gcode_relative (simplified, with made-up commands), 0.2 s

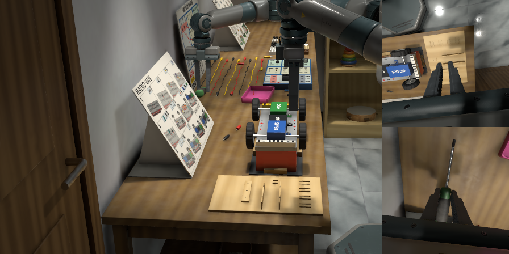R 723 -346 95, 2 7 -100, -98 20 -1, 27. L 490 401 274, 0 -3 -100, 16 99 -3, 15. Base. Camera 718 1789 760, 3 -93 -36, -100 -1 -6

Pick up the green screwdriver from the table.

T1 G91 G1 X-20.2 Y32.9 Z26.6 A4.0 B-1.0 C1.5 S0.0
T2 G91 G1 X7.4 Y-45.8 Z12.2 A-5.3 B0.9 C1.1 S22.7
